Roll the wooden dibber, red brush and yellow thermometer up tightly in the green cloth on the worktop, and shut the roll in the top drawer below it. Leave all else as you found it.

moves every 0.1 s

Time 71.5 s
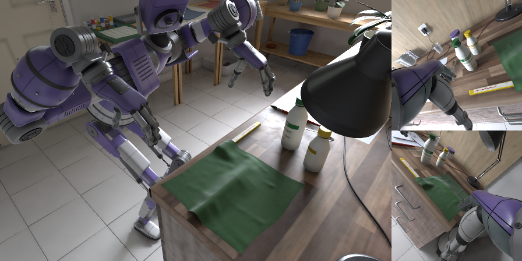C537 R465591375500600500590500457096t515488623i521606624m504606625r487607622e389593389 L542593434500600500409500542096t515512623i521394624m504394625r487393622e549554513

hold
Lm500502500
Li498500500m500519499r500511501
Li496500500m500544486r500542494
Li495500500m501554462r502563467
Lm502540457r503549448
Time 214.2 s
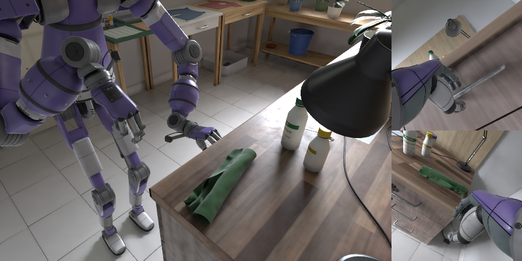C537 R458601386504600505573500432035t515522625i524571626m506572625r490540566e378596385 L521652420558558443458582540035t515478624i524429625m506428625r490460566e492595512

hold
hold
hold
Lt500495500i500505500m500505500
hold
Lt500495500i500505500m500505500
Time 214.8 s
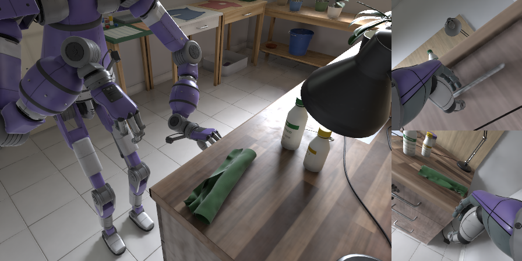C537 R458601386504600505573500432035t515522625i524571626m506572625r490540566e378596385 L521652419558558443458582540027t515475624i524432625m506432625r490460566e492595512

Lt500496500i500505500m500505500
Lt500496500i500505500m500505500
Lt500496500i500505500m500505500
Lt500496500i500505500m500505500
Lt500496500i500505500m500505500
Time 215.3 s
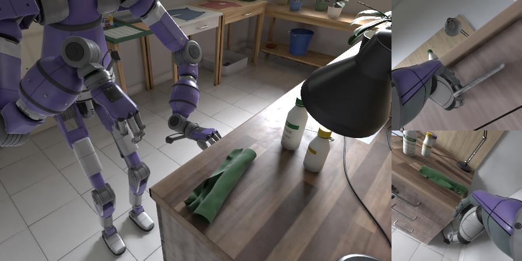C537 R458601386504600505573500432035t515522625i524571626m506572625r490540566e378596385 L521652420558558443458582540014t515469624i524440626m506439625r490460566e492595512

Lt500496500i500506500m500505500
Lt500496500i500501500m500500499
Lt500496500m500499499
Lt500495500
Lt500495498i499507498m500505499r500500499
Lt501486494i498512496m499510496r500500497
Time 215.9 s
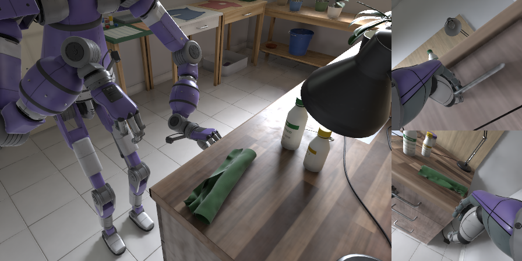C537 R458601386504600505573501432035t515522625i524571626m506572625r490540566e378596385 L521652420558558443458582540008t515463625i524441626m506440625r490460566e492595512

Lt502477489i497517494m499514494
Lt503474489i496516494m499513494r500500497
Lt503475489r500500497
Lr500500497
Lr500500497
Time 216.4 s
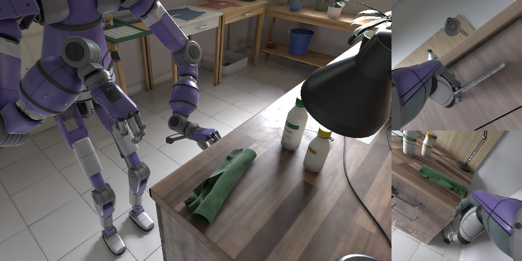C537 R458601386504600505573501432035t515522625i524571626m506572625r490540566e378596385 L522652419558558443458581540002t515461623i523445625m506444624r490459561e492595512

Lr500500497
hold
L496499503r500499498
L491499509
L482499517
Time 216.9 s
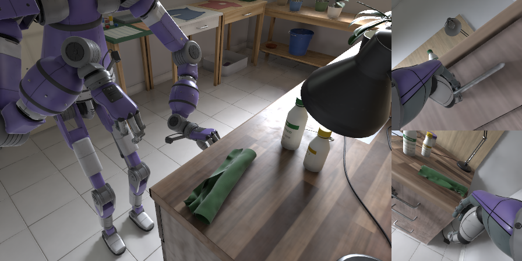C537 R459601386504600505573501432035t515522625i524571626m506572625r490540566e378596385 L520653420558558443458582540001t515461623i523445625m506445624r490459557e491595513

L473499525t503476489r500499499
L467499531
L465499533
L465499533
L466499532
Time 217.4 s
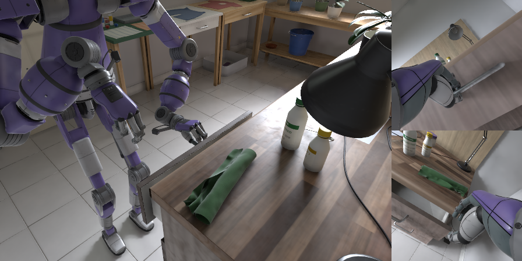C537 R459601386504600506573501432035t515522625i524571626m506572625r490540566e378596385 L505653435558558443458581540001t515461623i523445625m506445624r490458556e487595524

L466499532
L467499532
L467499531
L467500531
L466500532
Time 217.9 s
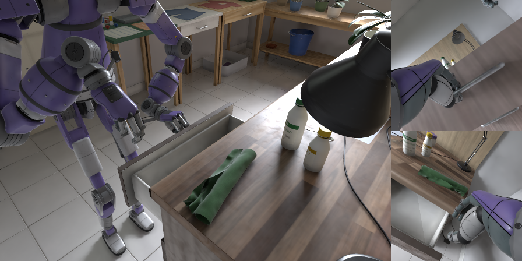C537 R459601386504600505573501432035t515522625i524571626m506572625r490540566e378596385 L489653451558558443458582540001t515461623i523445625m506445624r490458556e481595534

L466500532
L470499528
L476499522
L483499516
L487499512
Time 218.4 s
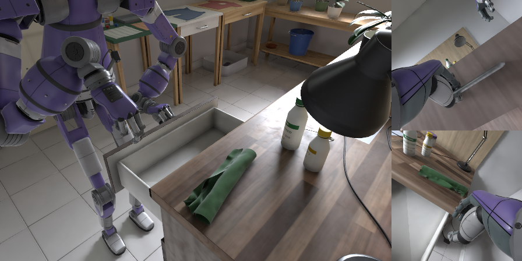C537 R458601386504600505573501432035t515522625i524571626m506572625r490540566e378596385 L475653464558558443458582540000t515460623i523446625m506447624r490458556e475595540

L492499507
L496499504
hold
hold
R519502493500499501500t500498500i500503500m500502500
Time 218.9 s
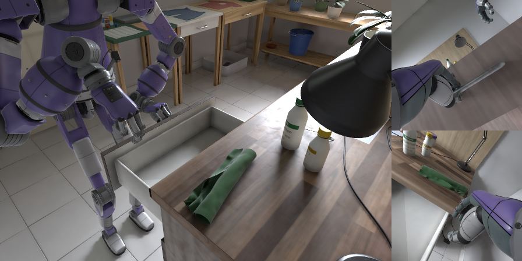C537 R459601386504600505573501432035t515522625i524571626m506572625r490540566e378596385 L473653466558558443458582540000t515460623i523447625m506447624r490458556e474595541

R539504486500497502500t500494500i500506500m500506500
R548505483500496503500t500495500
R550505482500496502500
R549504483500497502500
R548504483499497502500
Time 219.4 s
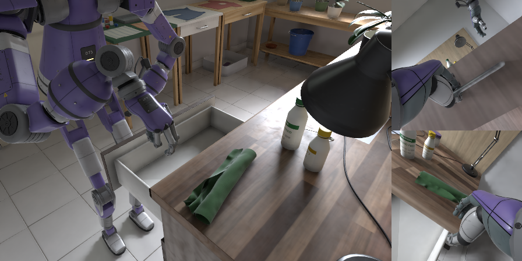C537 R481603378499600506577505436046t515517625i524577626m506578625r490540566e397591383 L473653466559558443458582540000t515460623i522447625m506448623r490458556e474595541

R549505483499497501500
R549505482500496501500
R549505483500496501500
R548504483499497501500
R549504483499497501500
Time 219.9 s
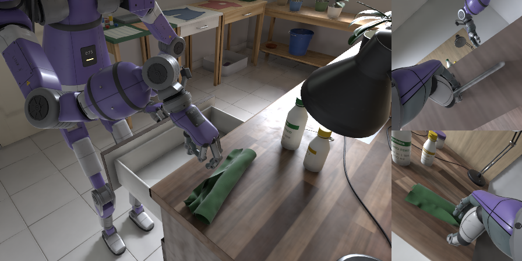C537 R506606369495600506580508441046t515517625i524577626m506578625r490540566e417580385 L473653466559558443458582540000t515460623i522447625m506448623r490458556e474595541

R546504484499497502500
R530503490
R511501496
hold
hold
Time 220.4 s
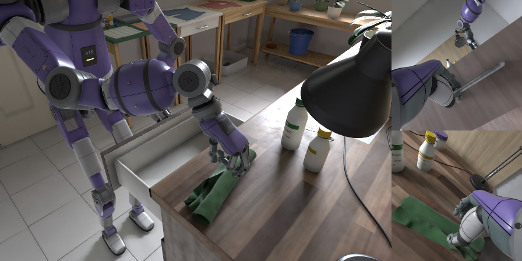C537 R518607364492600505582509443046t515517625i524577626m506578625r490540566e429571388 L473653466559558443458582540000t515460623i522447625m506448623r490458556e474595541

R503508497502499502500t500504500i500497500m500497500
R506517494504499505500i500498500m500499500e514481503
R505518495504499505500t500508499i500497499m500497499r500500498e512481501
R502515497t500501500i500499500m500500501r500501500e506489499
R500515500t500503500i500497500m500498500r500500499e501498500
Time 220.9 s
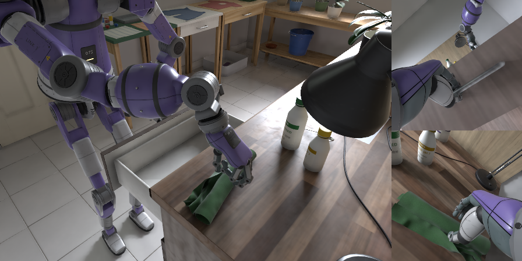C537 R520614362486599509582517445037t515523624i524574625m506575625r490540565e433564389 L473653466559558443458582540000t515460623i522447625m506448623r490458556e474595541

R500513500t500498500i500499500r500500501e500499500
R500508500i500499500m500498500
hold
R500500500
hold
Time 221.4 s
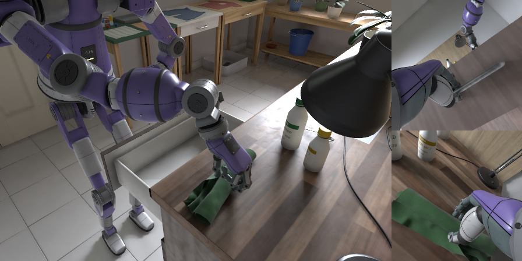C537 R520618362487599509582516445037t515521624i524573625m506574626r490540566e433564389 L473653466559558443458582540000t515460623i522447625m506448623r490458556e474595541

Rt500502500i500497500m500497500
R499500500500501501500t500504500i500495500m500495500
R498500501i500495500m500494500
R498500501t500504500i500495500m500494500
Rt500504500i500495500m500494500e498498495
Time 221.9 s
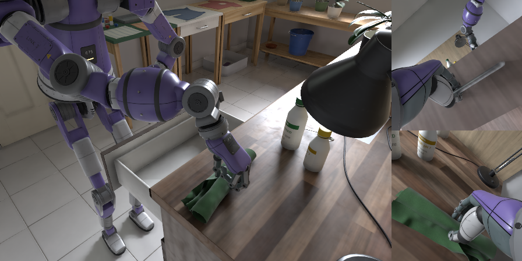C537 R519618362486599509581517444028t515524624i524568625m506568626r490540566e433564389 L473653466558558443458582540000t515460623i522447625m506448623r490458556e474595541

Rt500504500i500495500m500494500
Rt500504500i500494500m500494499
R499500501t500504500i500494500m500494499 Lm499506497r500499499
Rt500505500i500494500m500494500
Rt500506500i500493500m500494500
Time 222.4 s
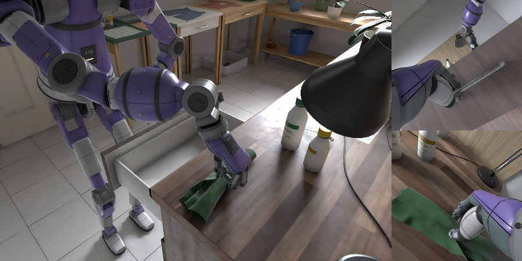C537 R519618362486599509581517444019t515527625i524561626m506561626r490540566e433564388 L473653466558558443458582540000t515460623i522447625m505448623r490457556e474595541

Rt500502499i500492499m500493499
Ri499491499m500492499
Ri499496499m500492499
Rm500492498
Ri499497499m499495498
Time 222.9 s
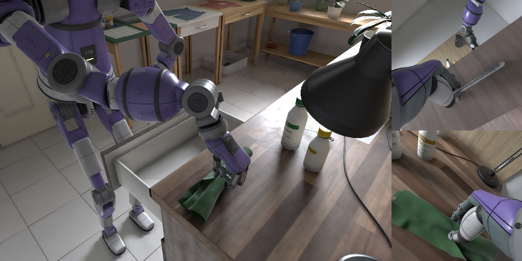C537 R519618362486599509581517444018t515523625i524556626m507555627r490540566e433564388 L473653466558558443458582540000t515460623i522447625m505448623r490457556e474595541

Rt501514497i499492497m499493496r500500499
Rt502522495i498488496m498489494r500500497
Rt502528492i497486495m499487493
Rm499487493r500500497
Ri496487495r500500497
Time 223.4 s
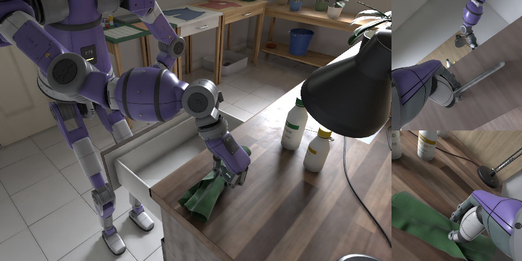C537 R519618362486599510581517444016t514523625i525553626m508555626r490540563e433564388 L473653466558558443458582540000t515460623i522447625m505448623r490457556e474595541

Rt503529492m498486493r500500497 Lt502477489
Rr500500497
Ri496487495r500501497
hold
Rt504529492i496486495r500501498
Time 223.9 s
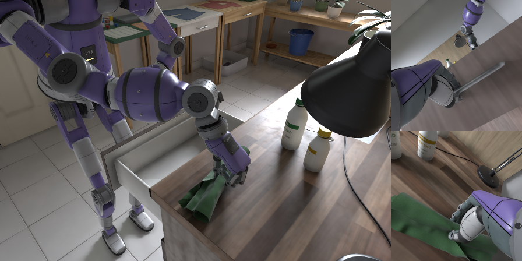C537 R519618362486599510581517444016t513523625i524553626m510555626r490541558e433564388 L473653466558558443458582540000t515460623i522447625m505448623r490457556e474595541

Rr500501498
Rt504530491m495485493
Rr500501499
hold
hold
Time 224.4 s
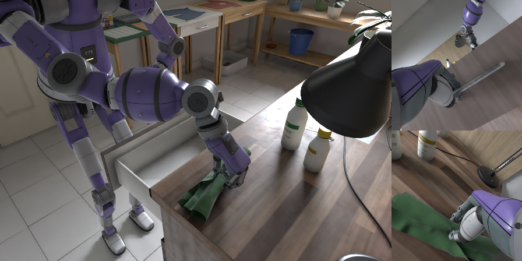C537 R519618362486599510581517444015t513523625i524553626m503554627r490542556e433564388 L473653466559558443458582540000t515460623i522447625m505448623r490457556e474595541

hold
L499498501
hold
hold
hold
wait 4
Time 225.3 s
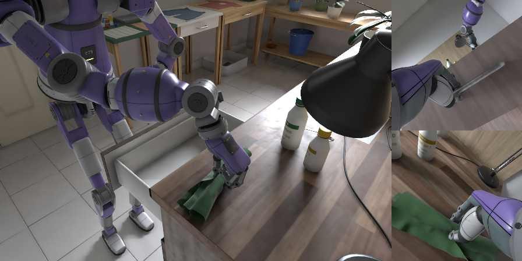C537 R519618362486599510581517444015t513522625i524552626m502554627r490543556e433564388 L473653466559558443458582540000t515460623i522447625m505448623r490457556e474595541

hold
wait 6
Lt501477490
hold
hold
hold
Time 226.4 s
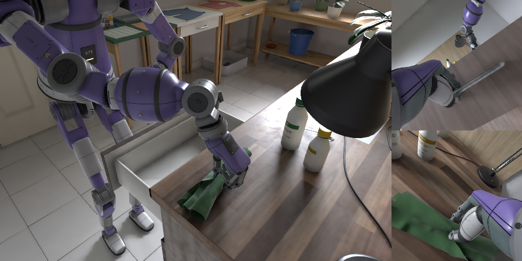C537 R519618362486599510581517444015t513522625i524552626m502554627r490543556e433564388 L473653466559558443458582540000t515460623i522447625m505448623r490457556e474595541

hold
hold
hold
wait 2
R500496500
R500491500
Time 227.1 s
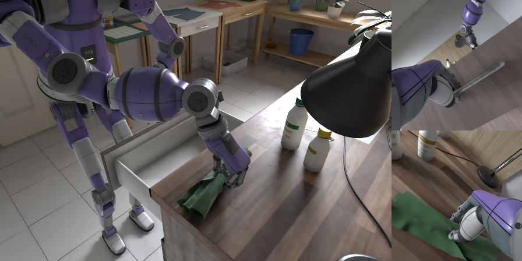C537 R519617362486599510581517444015t513523625i524553626m502553627r490543556e433564388 L473653466558558443458582540000t515460623i522447625m505448623r490457556e474595541

R499485501
R497481503
R495476504
R493474506500501500500
R488477511499502498500
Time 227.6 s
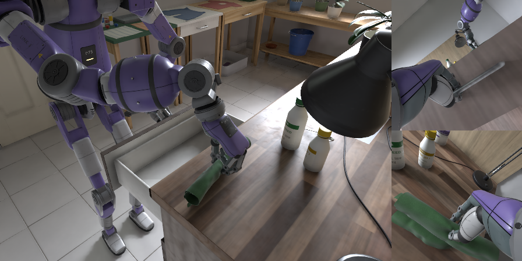C537 R517606364487599509581516443015t514523625i524553626m502553627r490543556e430563384 L473653466559558443458582540000t515460623i522447625m505448623r490457556e474595541

R482480517497504496500
R477486521496506494500
R477488521496506494500
R485494514497504496500
R494498506
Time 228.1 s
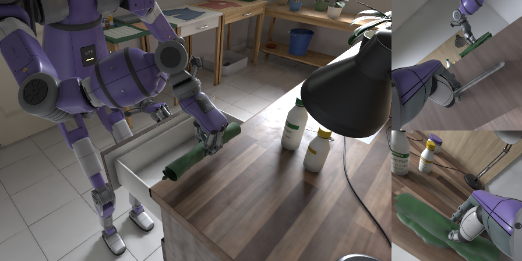C537 R508600373497600503577505436015t514523625i524553626m502553627r490543556e419571379 L473653466559558443458582540000t515460623i522447625m505448623r490457556e474595541

hold
hold
hold
hold
hold
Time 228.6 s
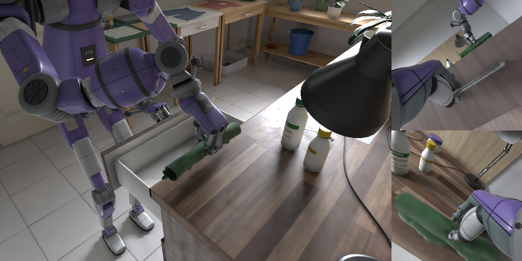C537 R508600373496600504577505436015t514523625i524553626m502553627r490543556e419572379 L473653466559558443458582540000t515460623i522447625m505448623r490457556e474595541

hold
hold
hold
hold
hold
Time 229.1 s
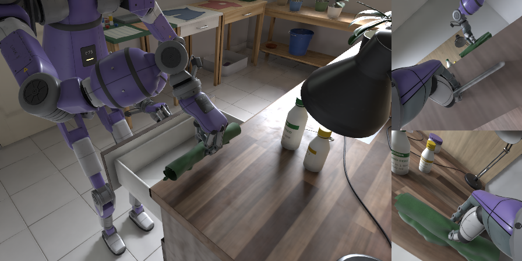C537 R508600373496600504577505436015t514523625i524553626m502553627r490543556e419572379 L473653466559558443458582540000t515460623i522447625m505448623r490457556e474595541

hold
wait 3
R493500518498501498500
R485501535497502497500e490514502
R481502545496502496500e489517504 Lt502476489m501505497
R482502543495503495500
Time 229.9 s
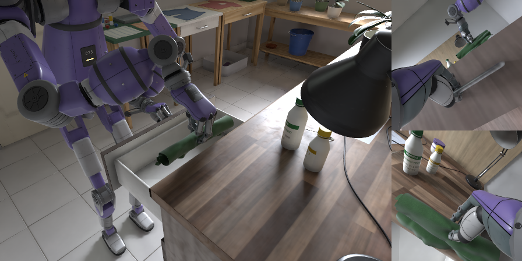C537 R503601386501600499575498434015t514523625i524553626m502553627r490543556e416576380 L473653466559558443458582540000t515460623i522448625m506448623r490457556e474595541

R482503544495503495500
R482506543496502495500
R483515540496502495500 Lm499504498
R485525535495502495500
R490535523495502495500e488518511
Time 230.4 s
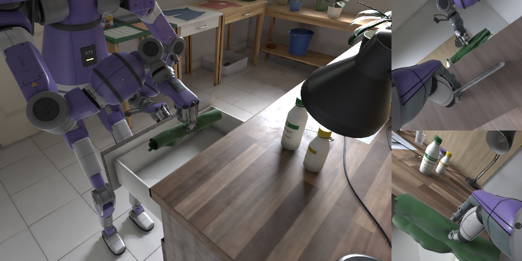C537 R495609406511599490572485432015t514523625i524553626m502553627r490543556e412587387 L473653466559558443458582540000t515459623i522447625m506448624r490457556e474595541

R495542513495501495500e485516508
R497548505495500496500e483515507
R498549502496500496500e484515508
R499549501496500496500e485514509
R499548501496500495500e487513510
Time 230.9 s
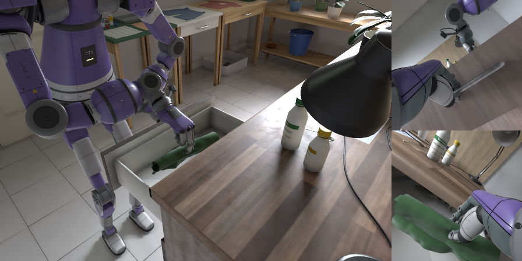C537 R495633408518597482570474433015t514523625i524553626m502553627r490543556e405594392 L473653466559558443458582540000t515460623i522447625m506448624r490457556e474595541

R500543500497500496500e491510510
R500540499498500497500e494509510
R500533500e496507509
R498527501e498505508
R495519504501500501500
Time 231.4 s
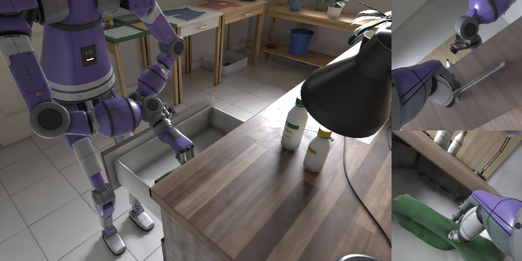C537 R494651408521596479569470434015t514523625i524553626m502553627r490543556e402599397 L473653466559558443458582540000t515460623i522447625m506448624r490457556e474595541

R491512508502500503500
R489507511503500503500
R488504512504500503500
R488503510504500504500
R489502510504500505500
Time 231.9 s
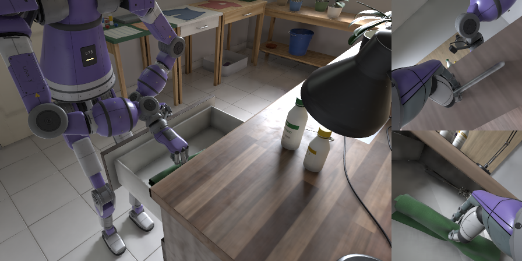C537 R489655414515598485570479432015t514523625i524553626m502553627r490543556e399601399 L473653466559558443458582540000t515459623i522447625m506448624r490457556e474595541

R489503510505500505500
R490504509505500505500
R491506508505500505500
R494506506504500505500
R497504504
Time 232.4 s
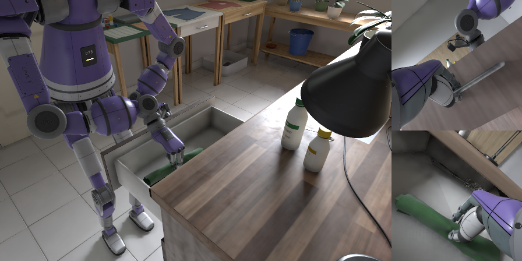C537 R484657418507600493572490431015t514523625i524553626m502553627r490543556e398602400 L473653466559558443458582540000t515459623i522447625m506448624r490457556e474595541

hold
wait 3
R500501500
R499503500e501499497
R499505500
R500505500
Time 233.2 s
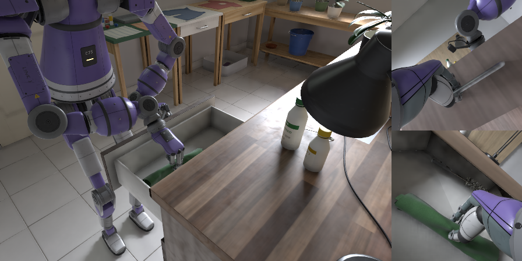C537 R484659418506600493572491431015t514523625i524553626m502553627r490543556e398602399 L473653466559558443458582540000t515459623i522447625m506448624r490457556e474595541

R500505500
R500506501
R500499500 L500500500
hold
hold
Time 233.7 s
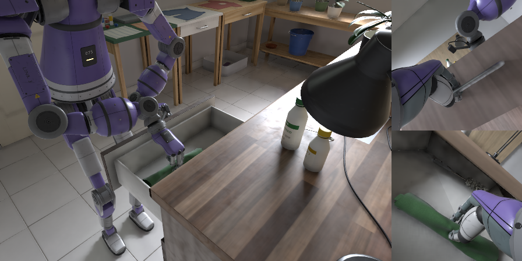C537 R484659418506600493572491431015t513523625i524553626m502553627r490543556e398602400 L473653466559558443458582540000t515458623i522447625m506448623r490457556e474595541

Lt503476488i498514494m500506497
hold
hold
hold
hold
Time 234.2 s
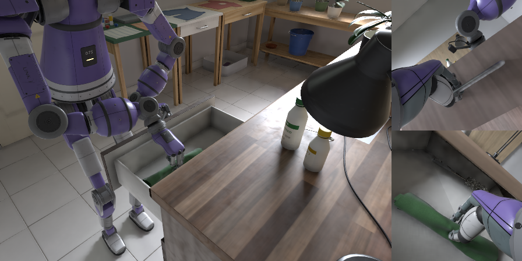C537 R484660418506600493572491431015t513523625i524553626m502553627r490543556e398602400 L474653466559558443458582540000t515458622i525448625m507449623r490457556e474595541

hold
hold
hold
Li495514494
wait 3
R499500500t504528492i497488495m503487493 Lt504476489i498514494m499508496
R499500501t503518496i499499498m504497496r500499503
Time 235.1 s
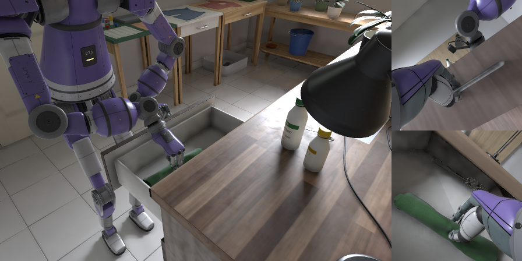C537 R484659418507600493572491431015t513523625i525553626m503554627r490543556e398602400 L474653466559558443458582540000t515458622i522448625m507450623r490457556e474595541

R498500501t502503499i501514500m503513499r500499506
Rt501495499i499521499m501520498r500500507
R499499501t501491500i499519499m501520499r500499506
R499499502t500492500m501512499r500499504
Rt500497500i499503500m500503500
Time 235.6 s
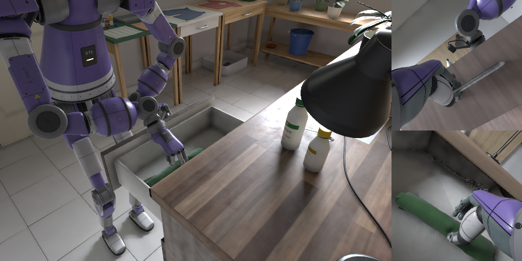C537 R483659419506600493572491431042t515519624i524575625m506577625r490541565e398602400 L474653466559558443458582540000t515458623i524448625m507450623r490457556e474595541

R498499501m500499500r500499501
R499493501
R499487500
R500479499
R501472498
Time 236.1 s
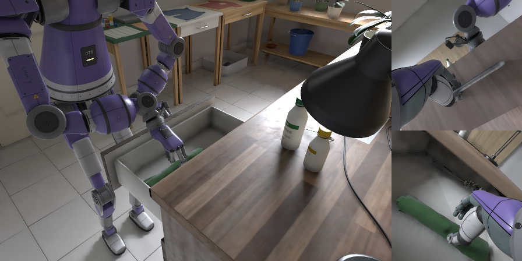C537 R483654419507600493572490431043t515518624i523575626m506576625r490540566e397601399 L474653466559558443458582540000t515458623i524448625m507450623r490457556e474595541

R503460497e507491489
R505451496e511489486
R504445494e513487486
R500446492501500501500e511488487
R494446485502500502500e506486483
